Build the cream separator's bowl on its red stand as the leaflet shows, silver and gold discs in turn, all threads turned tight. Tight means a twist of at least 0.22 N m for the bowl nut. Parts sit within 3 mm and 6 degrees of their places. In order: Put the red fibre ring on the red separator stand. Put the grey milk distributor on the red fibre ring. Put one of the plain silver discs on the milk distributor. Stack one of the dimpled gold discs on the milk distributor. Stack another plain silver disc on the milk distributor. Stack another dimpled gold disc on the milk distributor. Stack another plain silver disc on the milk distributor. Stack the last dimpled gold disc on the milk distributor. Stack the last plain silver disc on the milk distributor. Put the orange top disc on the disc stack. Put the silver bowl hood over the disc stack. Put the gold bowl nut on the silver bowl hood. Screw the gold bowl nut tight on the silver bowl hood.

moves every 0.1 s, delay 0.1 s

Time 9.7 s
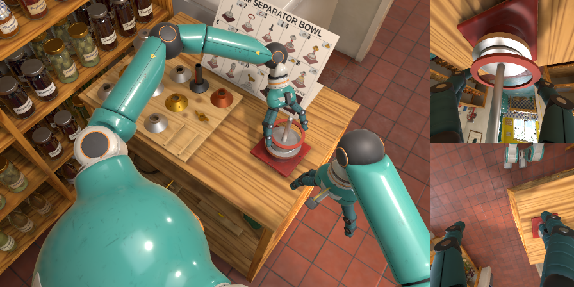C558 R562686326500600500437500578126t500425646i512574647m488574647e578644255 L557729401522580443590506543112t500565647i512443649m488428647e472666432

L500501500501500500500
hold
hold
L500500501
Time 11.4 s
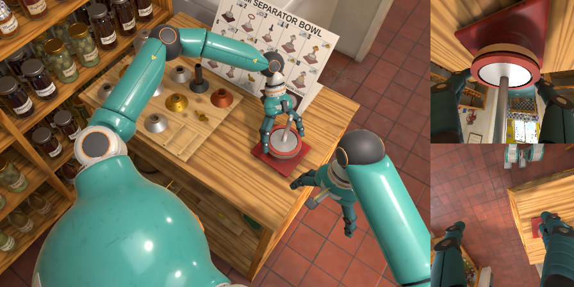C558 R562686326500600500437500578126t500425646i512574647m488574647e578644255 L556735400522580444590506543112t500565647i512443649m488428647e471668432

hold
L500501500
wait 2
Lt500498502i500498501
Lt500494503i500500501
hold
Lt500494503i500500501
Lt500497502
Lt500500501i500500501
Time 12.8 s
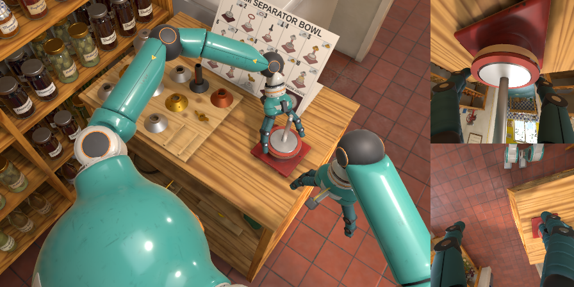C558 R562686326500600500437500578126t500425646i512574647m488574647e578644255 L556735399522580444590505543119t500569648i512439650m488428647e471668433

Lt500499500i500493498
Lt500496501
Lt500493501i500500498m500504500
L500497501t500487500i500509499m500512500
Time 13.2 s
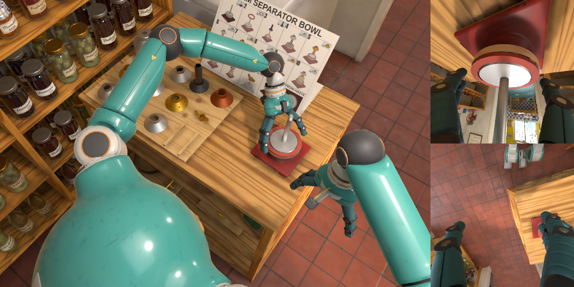C558 R562686326500600500437500578126t500425646i512574647m488574647e578644255 L556735400522580444590506543126t500574645i512431648m488428647e471668432

L499493503t500487500i500510499m500512500
L497486508t500490500i500511500m500511500
L495479514t500493500i500511500m500511500
L492469522t500495500i500512500m500511500
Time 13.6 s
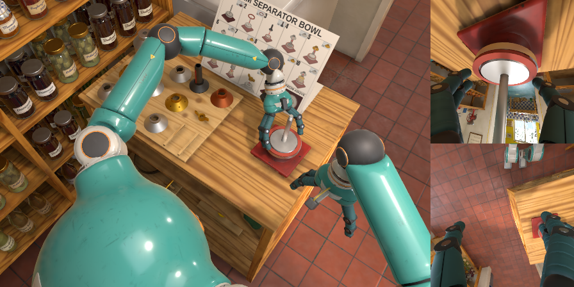C558 R562686326500600500437500578126t500425646i512574647m488574647e578644255 L555732401522580444590506543103t500560646i512441647m488440647e470667433

L489463528t500495500i500511500m500511500e487484501
L481463534500497503500t500494500i500511500m500511500
L472468538501492507500t500492500i500512500m500511500
L465475541503480515500t500491500i500512500m500512500
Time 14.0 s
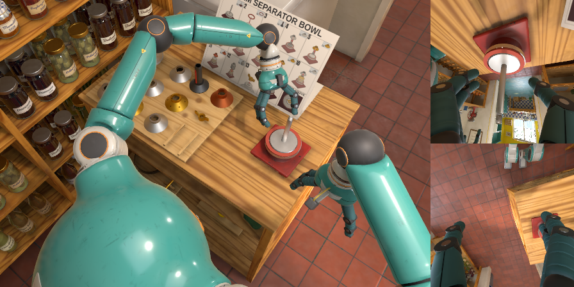C558 R562686326500600500437500578126t500425646i512574647m488574647e578644255 L550717412521580444589507544084t500554646i512454647m488453647e464661434

L461483541505468523500t500491500i500512500m500512500
L459489540506461527500t500491500i500506500m500511500
L457493539506458526500t500492500i500505500m500505500e474478496
L456496538507456524500t500490500i500504500m500505500e471484498
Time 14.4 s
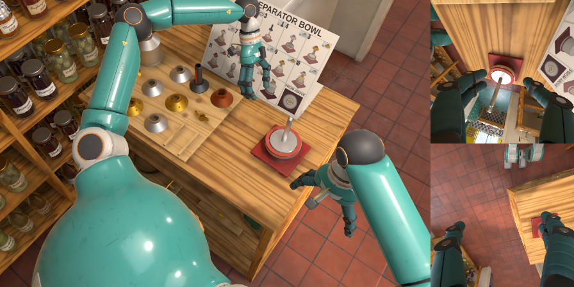C558 R562686326500600500437500578126t500425646i512574647m488574647e578644255 L533709430517589458558525577060t500544646i512467647m488466647e451652434

L456497538509455521500t500489500e469495502
L456498539510454519500t500497499i500504499m500505499e469502504
L456500539510453517500t500497500i500501500m500501500e470504503
L456502539511452514500t500497499i500503499m500502499e470508504
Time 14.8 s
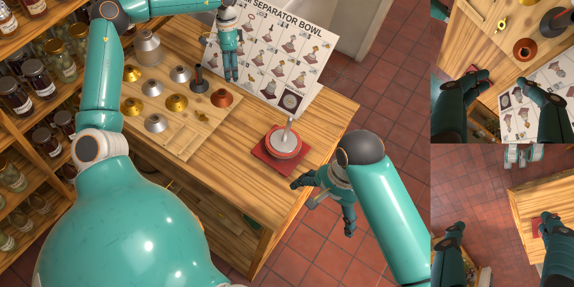C558 R562686326500600500437500578126t500425646i512574647m488574647e578644255 L514708447510597478489523597046t500533646i512470647m488471647e438649434

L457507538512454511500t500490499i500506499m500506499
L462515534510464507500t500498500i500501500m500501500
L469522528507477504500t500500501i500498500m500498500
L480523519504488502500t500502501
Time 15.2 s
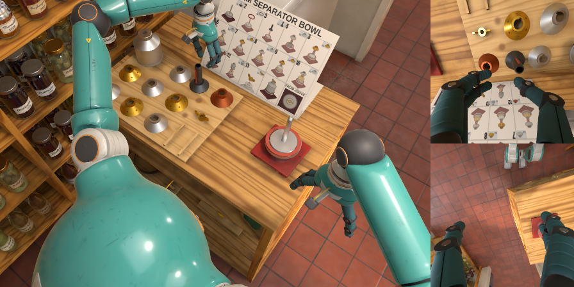C558 R562686326500600500437500578126t500425646i512574647m488574647e578644255 L495711463502600497431504572036t500528645i512475646m488475646e425652435

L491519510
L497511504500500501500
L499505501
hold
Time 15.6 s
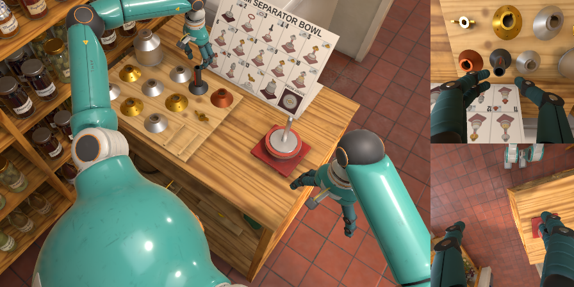C558 R562686326500600500437500578126t500425646i512574647m488574647e578644255 L489719469500600500423500564042t500530646i512471646m488472646e422655436

hold
L500500500
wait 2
L498496492500502500500
L496494484500503500500
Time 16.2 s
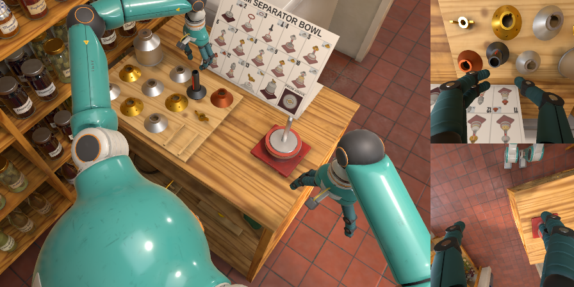C558 R562686326500600500437500578126t500425646i512574647m488574647e578644255 L489719468500600500424500565042t500530646i512471646m488471646e422655436

L496497482500504499500
L496501484500504500500
L498502490
L499502496
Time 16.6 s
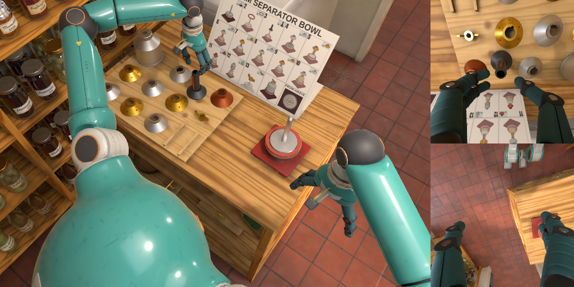C558 R562686326500600500437500578126t500425646i512574647m488574647e578644255 L488718461500600500427500569042t500530646i512471646m488471646e418656435

hold
hold
L500500499
hold
hold
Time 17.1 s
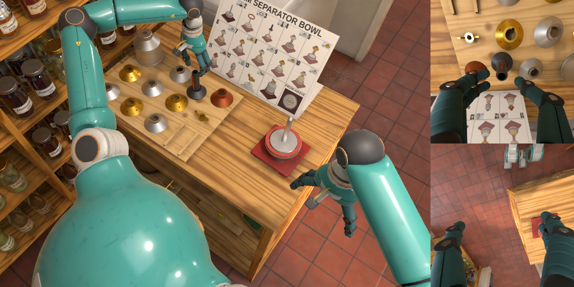C558 R562686326500600500437500578126t500425646i512574647m488574647e578644255 L487719460500600500427500569042t500530646i512471646m488471646e417656435

hold
L500509500500501499500t500494500i500504501m500504501
L500518500500502499500
L500520500500502500500i500504500m500504500
L500515500t500494500i500506500m500506500
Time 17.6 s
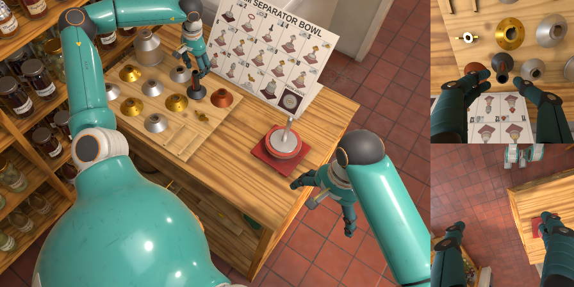C558 R562686326500600500437500578126t500425646i512574647m488574647e578644255 L487722460501600500428500570036t500526646i512473647m488474647e417657435

L500509499t500494500i500506500m500506500
L500505500t500494500
Lt500494500i500505500m500506500
L500501500t500500499i500506500m500506500
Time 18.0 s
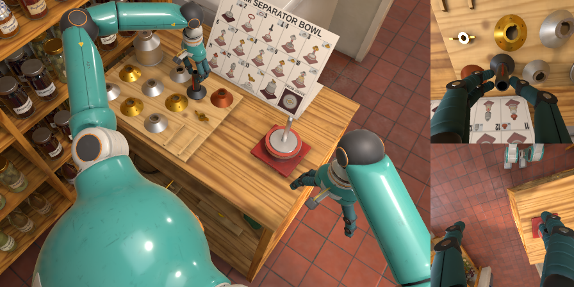C558 R562686326500600500437500578126t500425646i512574647m488574647e578644255 L488727460500600500429500571024t500520646i512479647m488479647e417658436

Lt500502500i500506500m500506500
Li500506500m500501500
Li500506500
Li500506499m500499499
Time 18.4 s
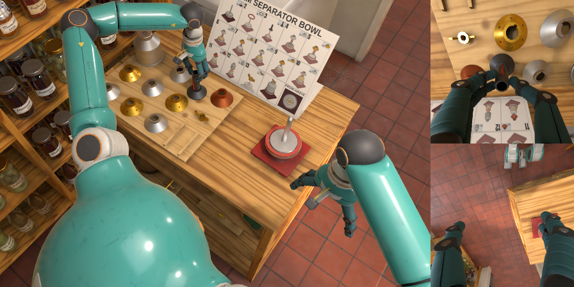C558 R562686326500600500437500578126t500425646i512574647m488574647e578644255 L488727460500600500429500571019t500520646i512485647m488483647e417658436

Lt500494498i500504498m500506498
Lt500489496i500506497m500510497
Lt500491497i500504498m500508498
L500497500t500490497i500505498m500508498
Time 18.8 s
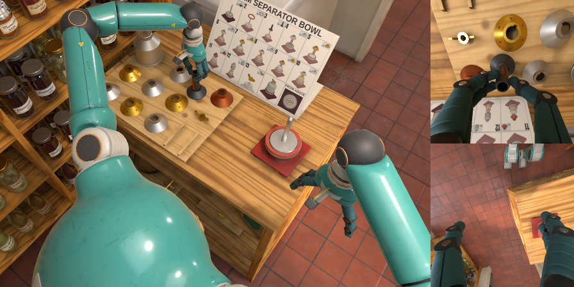C558 R562686326500600500437500578126t500425646i512574647m488574647e578644255 L488727460500600500429500571016t500520646i512488646m488485646e417658436

L500487500t500489496i500506497m500509497
L501475500500503500500t500489496
L504463497500518500500m500510496
L506456494500534500500t500488496i500507498m500511496
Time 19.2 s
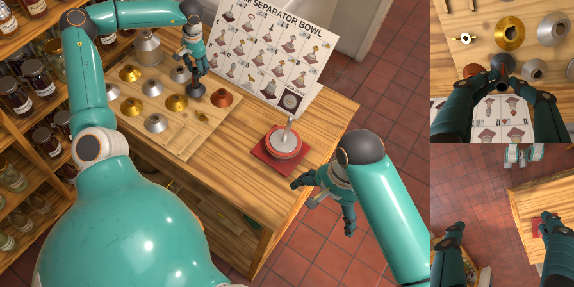C558 R562686326500600500437500578126t500425646i512574647m488574647e578644255 L488722460500600500430500572015t500518645i512488646m488484647e417657435

L510460491500546500500t500487495i500508497m500512495
L513468488500552500500t500485494i500509497m500514495
L516474485500555500500m500514494
L518477483500556500500e516489498
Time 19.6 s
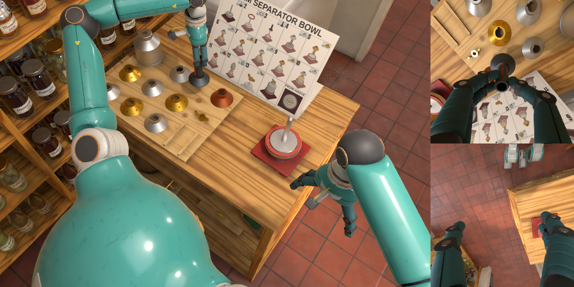C558 R562686326500600500437500578126t500425646i512574647m488574647e578644255 L491706457501600500485500599015t500518645i512489646m488485647e420654435

L519480482500556500500
L520482481500555500500
L521485480500555500500
L522486479500556500500e521493498
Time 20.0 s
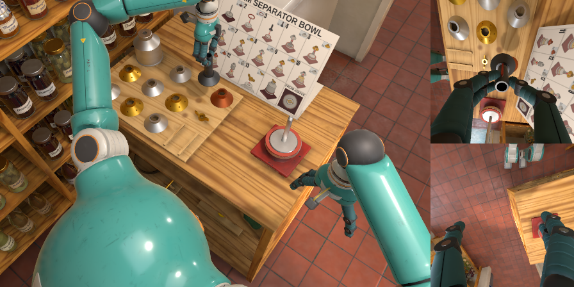C558 R562686326500600500437500578126t500425646i512574647m488574647e578644255 L500697449500600500562500578014t500518645i512489646m488485647e427650434

L523487479500556500500e521492497
L523488479500556499500e521494497
L523490479500555499500e522495497
L523491478500555499500e523496496
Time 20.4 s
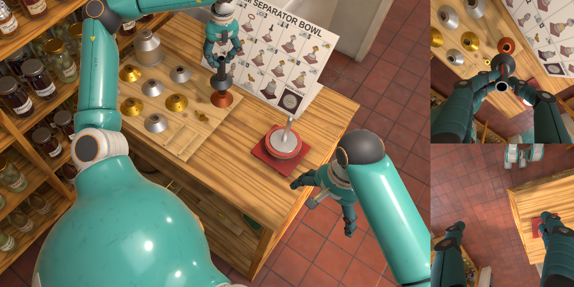C558 R562686326500600500437500578126t500425646i512574647m488574647e578644255 L509691440500600500600500507014t500518645i512489646m488485647e436647433

L523490478500556499500e524497496
L523490478500556500500e525498495
L523490478500555500500e526497494
L523491478500555500500e526499494
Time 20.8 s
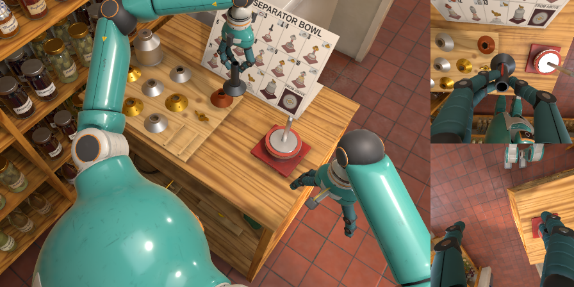C558 R562686326500600500437500578126t500425646i512574647m488574647e578644255 L520687431500600500573500432014t500518645i512489646m488485647e446646432

L523491478500555499500e525499493
L523491478500556499500e526500492
L524490478500555500500e528500490
L526489476500553500500e530499487
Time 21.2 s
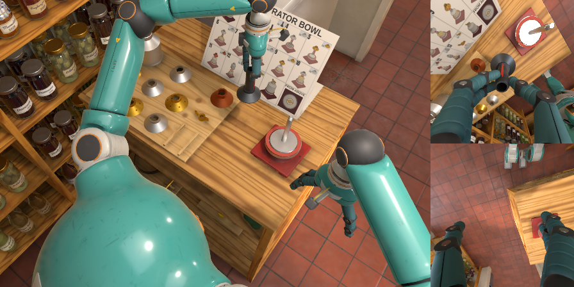C558 R562686326500600500437501578126t500425646i512574647m488574647e578644255 L530684422500600500500500400014t500518645i512489646m488485647e458646429

L531488471500543499500e534497482
L533488469500531500500e538496476
L528489474500517500500
L519492482
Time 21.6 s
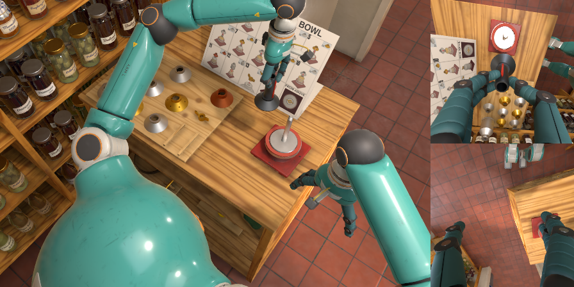C558 R562686326500600500437501578126t500425646i512574647m488574647e578644255 L543679410500600500441500420014t500518645i512489646m488485647e472644421

L509494491
L503498496
L501500499
hold
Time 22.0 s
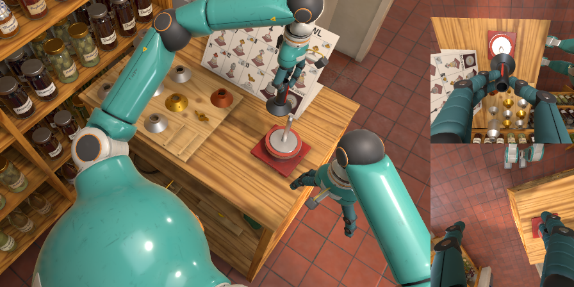C558 R562686326500600500437500578126t500425646i512574647m488574647e578644255 L548677405500600500436500423014t500518645i512489646m488485647e478644417

L500499500i500508497m500515494
hold
hold
hold
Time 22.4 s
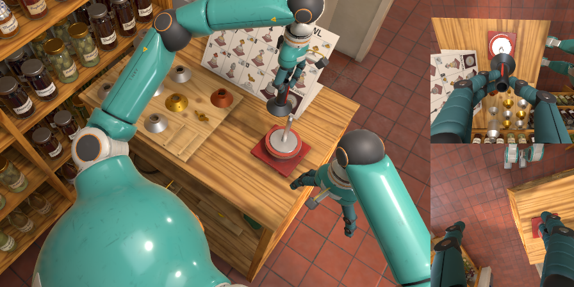C558 R562686326500600500437500578126t500425646i512574647m488574647e578644255 L548677405500600500437500423014t500518645i512489646m488485647e478644417

L509500494501502500500
L517500488501503499500
L520501486502503499500
L517503489502503499500
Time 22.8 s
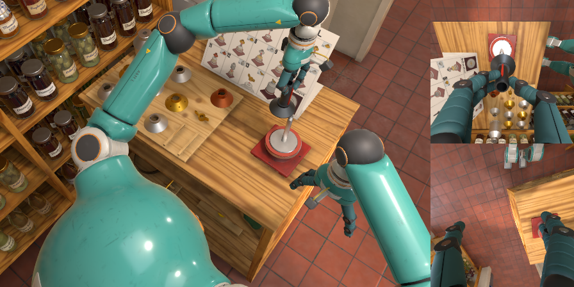C558 R562686326500600500437500578126t500425646i512574647m488574647e578644255 L552677403501600501435501424014t500518645i512489646m488485647e482644414

L510507493
L504510497
L501512499
L500513500
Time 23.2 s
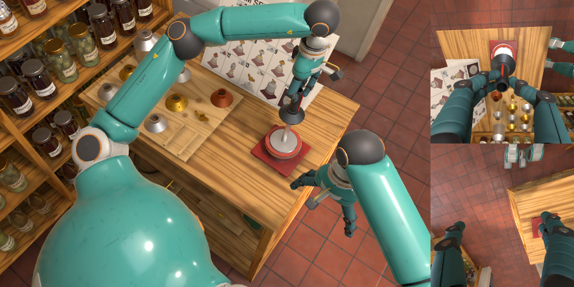C558 R562686326500600500437500578126t500425646i512574647m488574647e578644255 L557680400501600502433503426014t500518645i512489646m488485647e486645411

L500514500
L500515500
L500521500
L500527500
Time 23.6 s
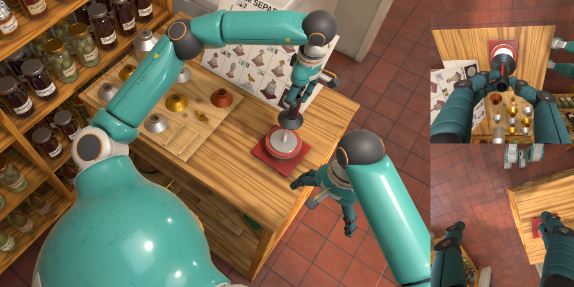C558 R562686326500600500437500578126t500425646i512574647m488574647e578644255 L557686399501600502433503426014t500518645i512489646m488485647e485648414

L500532500e498511509
L500534500i500507498e497511509
L499530500
L499523500
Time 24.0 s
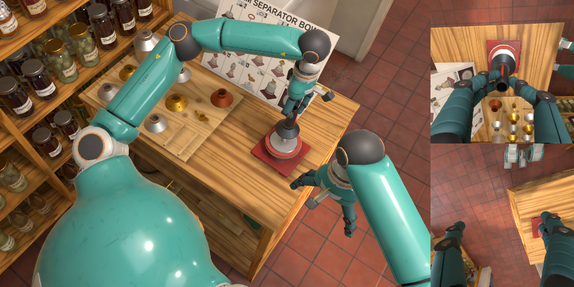C558 R562686326500600500437500578126t500425646i512574647m488574647e578644255 L557699400501600502433503426014t500518645i512489646m488485647e485653417

L500520500
L500517500
L500515500
L500513500
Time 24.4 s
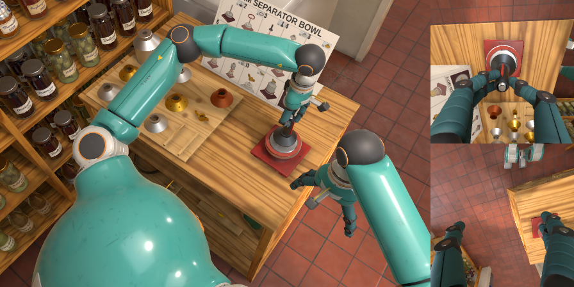C558 R562686326500600500437500578126t500425646i512574647m488574647e578644255 L557709400501600502433503426014t500518645i512489647m488485647e484657420

L500508500
L500503500
hold
hold
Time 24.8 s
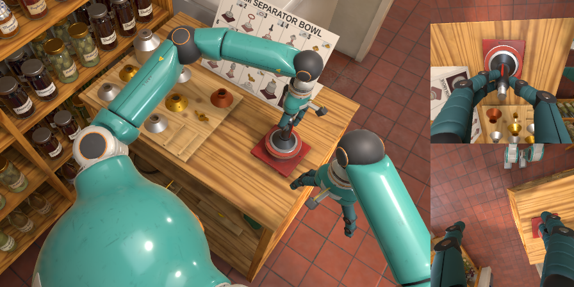C558 R562686326500600500437500578126t500425646i512574647m488574647e578644255 L557712400501600502433503426014t500518645i512489647m488485647e485659421

Lt500492497i500504499m500508497
L500498500t500501500i500501500m500501500
L500496500t500502500i500499500m500499500
L500492500t500502500i500497500m500497500
L499484500t500503500i500496500m500496500
L496476501t500507500i500487500m500491500
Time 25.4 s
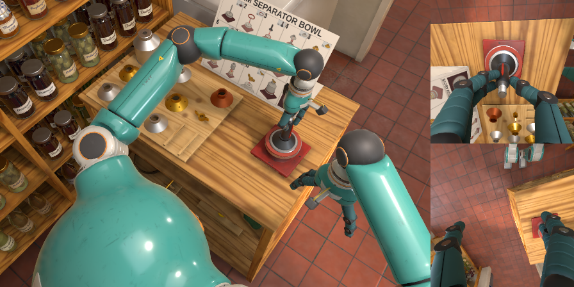C558 R562686326500600500437500578126t500425646i512574647m488574647e578644255 L557711400502600502433503426019t500521646i512487647m488483647e484658420

L482472505t500515500i500481500m500485500
L464474510t500511500
L450487515500497501500e455490525
L443501517500493501500e447494527
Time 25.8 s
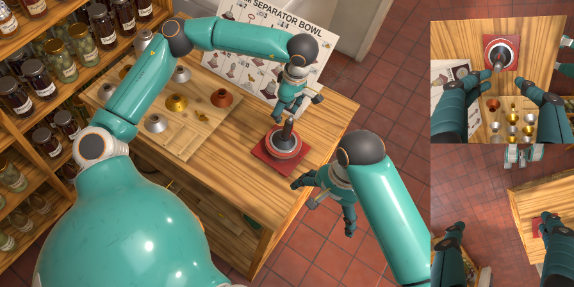C558 R562686326500600500437500578126t500425646i512574647m488574647e578644255 L549700401502600502433503426044t500533646i512471647m488471647e477653423

L441510517499489501500e444500526
L441512517499486501500e444504522
L442513517499485501500e442506518
L441513516499485500500e439507513
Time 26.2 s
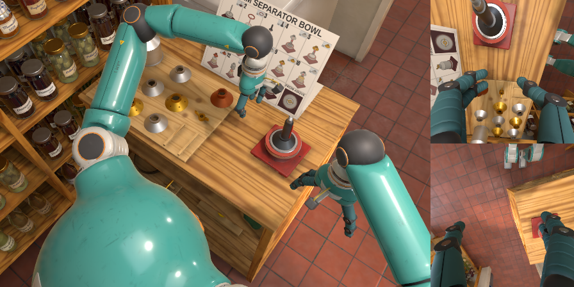C558 R562686326500600500437500578126t500425646i512574647m488574647e578644255 L524702408501600502445503417050t500534646i512467647m488467647e454652433

L442513516499485500500
L441513517499484501500
L441513517499484501500
L441513517499484501500
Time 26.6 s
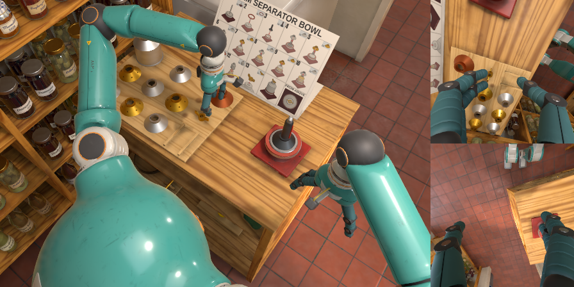C558 R562686326500600500437500578126t500425646i512574647m488574647e578644255 L499708415501600501465502406050t500534646i512467647m488467647e427656437

L443515517500485501500
L443518516500485501500
L445524515499484501500
L450530515499485501500
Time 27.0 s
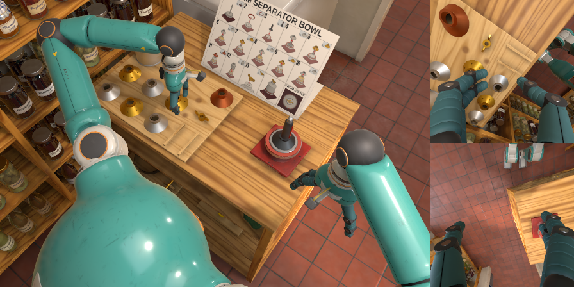C558 R562686326500600500437500578126t500425646i512574647m488574647e578644255 L474715422501600501487501401050t500534646i512467647m488467647e399663430

L459537512500489501500e459513474
L470540508500494501500
L483534505500497500500
L491524503
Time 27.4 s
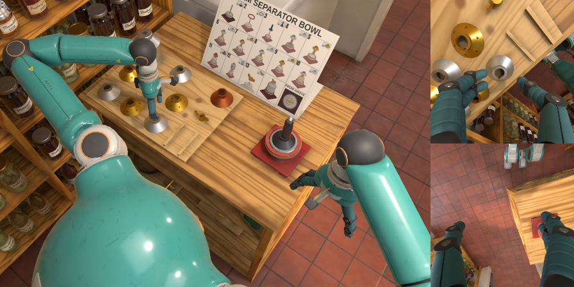C558 R562686326500600500437500578126t500425646i512574647m488574647e578644255 L456730426500600500504500400050t500534646i512467647m488467647e381668419

L497513501
L500505500
L500501500
hold
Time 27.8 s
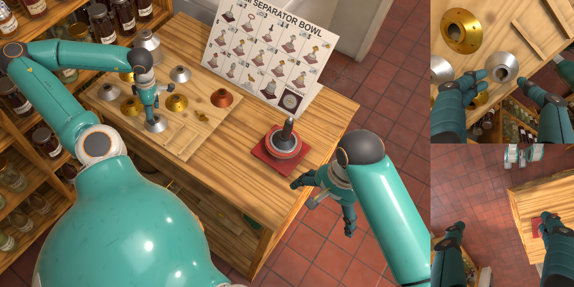C558 R562686326500600500437500578126t500425646i512574647m488574647e578644255 L453737427500600500505500400050t500534646i512467647m488467647e380668417

L500500500
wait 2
L502508500t500495500i500506500m500505500
L504516501
L503515501t500495500m500506500
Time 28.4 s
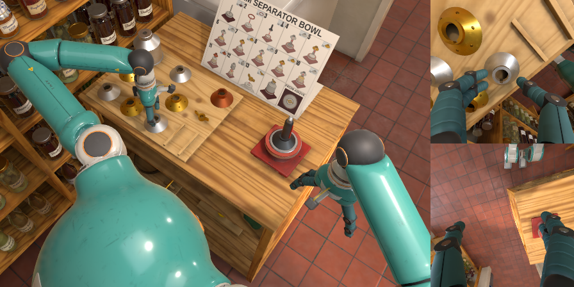C558 R562686326500600500437500578126t500425646i512574647m488574647e578644255 L454739427500600500505500400046t500532646i512469647m488469647e380667418

L501509500t500494500i500506500m500506500
L500504500t500494500i500506500m500506500
Lt500494500i500506500m500506500
Lt500494500i500506500m500506500
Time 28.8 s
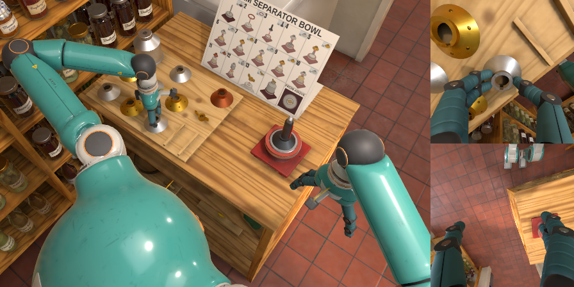C558 R562686326500600500437500578126t500425646i512574647m488574647e578644255 L455743427500600500505500400033t500526646i512476647m488476647e382667419

Lt500496499i500503499m500503499
Lt500493498i500505498m500505498
L500499500t500491497i500506498m500507498
L500488500
L501474499500499500500i500506499
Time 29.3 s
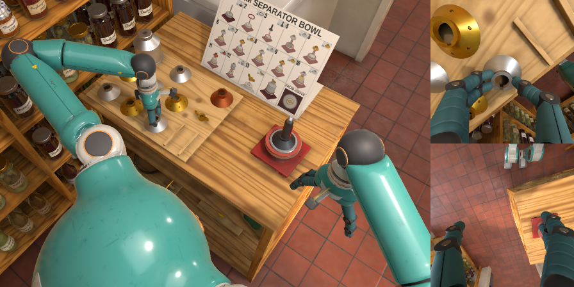C558 R562686326500600500437500578126t500425646i512574647m488574647e578644255 L454742427500600500505500400030t500524646i512478647m488477647e382667419

L504459499500493500500e500504500
L509449498500485501500t500491497i500507498m500508498
L521446495500474501500
L534450491500465500500t500489497i500509498m500509498
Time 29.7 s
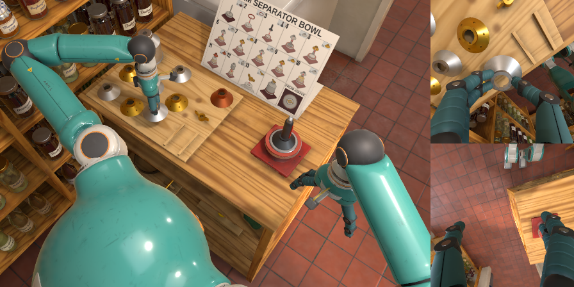C558 R562686326500600500437500578126t500425646i512574647m488574647e578644255 L457723427500600500521500402029t500523645i512478647m488477647e382668419

L546460487500460500500i500509497m500510497
L554471485500458501500t500488496i500510497m500511497
L558479484500458500500
L560484483500458500500t500486495i500511496m500512496e565481516
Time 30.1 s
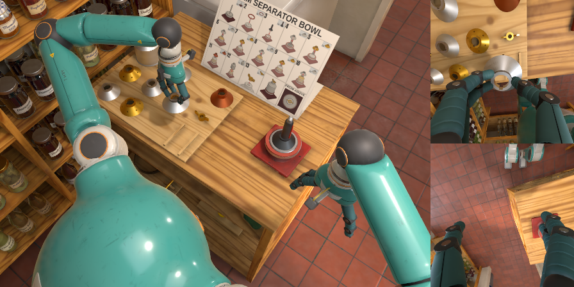C558 R562686326500600500437501578126t500425646i512574647m488574647e578644255 L478707421499600500572501430028t500523645i512478647m488477647e401662431

L561486483500458500500
L561486483500457500500t500485495i500512496m500513496
L561487483500457499500t500484494i500513496m500514495
L560486483500458499500e560483490
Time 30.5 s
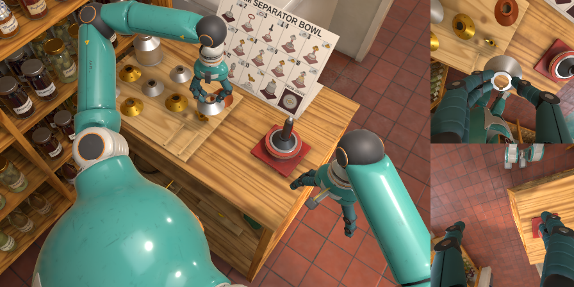C558 R562686326500600500437501578126t500425646i512574647m488574647e578644255 L504701415499600500599501485028t500523645i512479647m488478647e430654436

L560486483500458500500e559483484
L561486483501458500500e559484478
L561486483501459500500e556487474
L560486483501461499500e554489469
